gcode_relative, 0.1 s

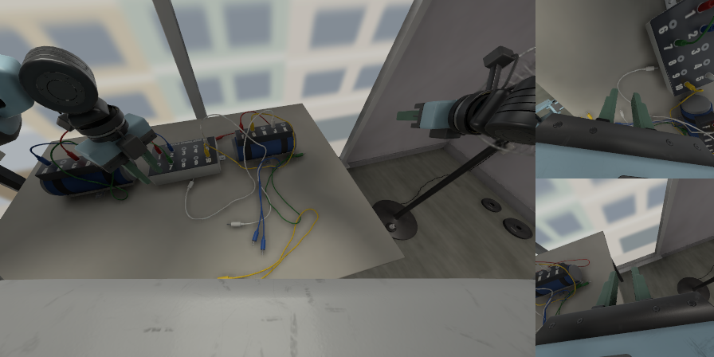R 564 -344 1042, 81 7 -59, 8 -100 1, 25. L 440 274 973, -2 -6 -100, 89 -45 1, 25. Base. Head 0 54. Camera 186 0 1303, 59 0 -81, 0 -100 0

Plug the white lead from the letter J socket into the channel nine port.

T2 G91 G1 X6.9 Y-1.5 Z-1.5 A-0.7 B0.0 C7.7 S25.0
